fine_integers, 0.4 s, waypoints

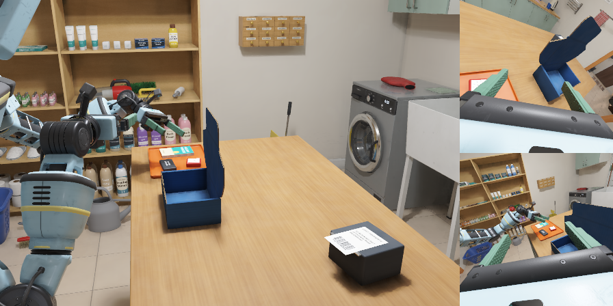R 420 14 314, 31 95 -7, 95 -31 2, 110. L 586 383 158, 65 -66 -37, -58 -75 32, 110. Base. Camera 510 -982 573, 19 92 -34, 98 -20 0
41982,1428,31374,-14909,-11047,-14099,11000,58601,38332,15821,21432,-4859,12477,11000,0,0,0

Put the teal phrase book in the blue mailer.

41965,1422,31379,-14904,-11049,-14094,11000,62294,39260,12990,23776,-4690,11528,11000,6,-25,0
